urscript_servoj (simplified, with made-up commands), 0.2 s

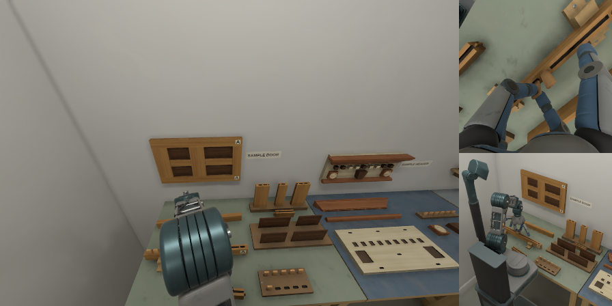R joints -93 74 18 116 1 43 18, 398 277 105, 6 1 -100, 100 0 6, 0, tips 0 -8 156, 98 0 156, 0 12 157, -98 0 156. Torso joints 589. Base. Camera 30 159 784, 85 -5 -52, -5 -100 0
servoj([-1.6186, 1.2957, 0.3170, 2.0193, 0.0169, 0.7445, 0.3112])
rq_move(255)
set_thumb([0.000, -0.008, 0.156])
set_index([0.098, 0.000, 0.156])
set_middle([0.000, 0.012, 0.157])
set_ring([-0.098, 0.000, 0.156])
set_torso([0.589])
set_base([0.000, 0.000, 0.0000])

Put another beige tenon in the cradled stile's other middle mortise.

servoj([-1.6183, 1.2958, 0.3312, 2.0261, 0.0186, 0.7198, 0.3098])
set_thumb([0.000, 0.027, 0.126])
set_middle([0.000, -0.037, 0.103])
set_base([0.000, 0.000, -0.0004])
